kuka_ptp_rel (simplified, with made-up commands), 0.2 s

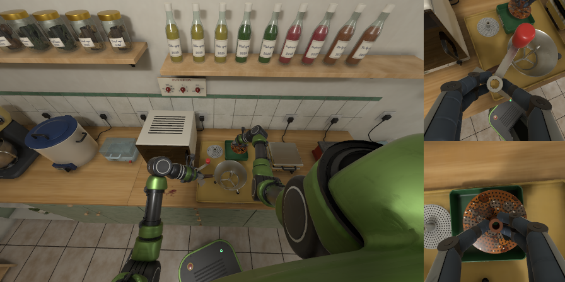R joints 31 23 64 44 -77 68, 631 -454 969, 33 -14 -93, -39 -92 0, 11, tips 0 -15 145, 12 13 146, -12 15 147. L joints -27 6 112 50 -101 73, 462 -95 1131, 35 -40 -85, -76 -65 0, 11, tips 0 15 145, 12 -12 145, -12 -13 146. Torso joints 824. Base. Camera 105 -31 1824, 58 -24 -78, -38 -92 0

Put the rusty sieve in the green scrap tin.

R: PTP_REL {A1 -1.50, A2 0.68, A3 -1.28, A4 -1.50, A5 0.47, A6 1.75}
R: GRIP(0.0)
L: GRIP(0.0)
